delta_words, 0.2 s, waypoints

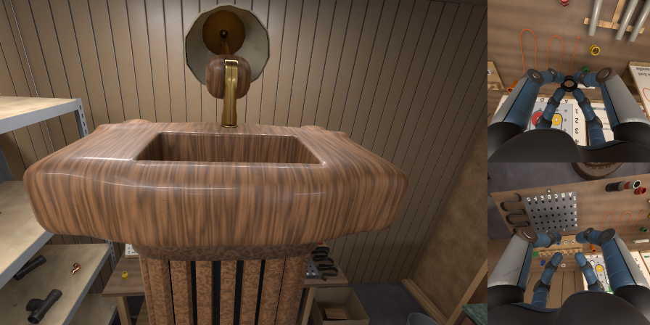R 271 768 1050, 0 100 0, -70 0 71, 46, tips 0 -33 179, 32 0 179, 0 32 179, -32 0 179. L -121 926 1118, 0 100 0, -58 0 -82, 31, tips 0 26 179, 25 0 178, 0 -24 178, -25 0 178. Base. Camera 1127, 2 39 92, 100 -5 0

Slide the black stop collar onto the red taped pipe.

R right 0 open 1t500499500i500500500m500500500r500500500 L right 39 up 17 near 33 cw 1 close 14t500494497i493500497m500507497r508500497 B500500500
